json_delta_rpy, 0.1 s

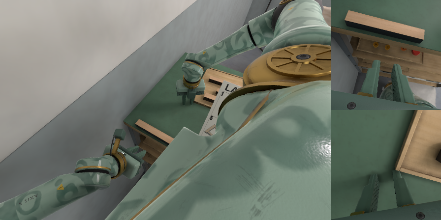R 294 -486 16, 0 0 -100, -74 -67 0, 23. L 287 -166 60, 7 -66 -75, -99 -11 1, 20. Base. Head -52 54. Camera 84 -57 604, 36 -45 -81, -78 -62 0

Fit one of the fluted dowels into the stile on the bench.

{"right": {"position": {"x": 3.4, "y": -7.1, "z": 0.5}}}
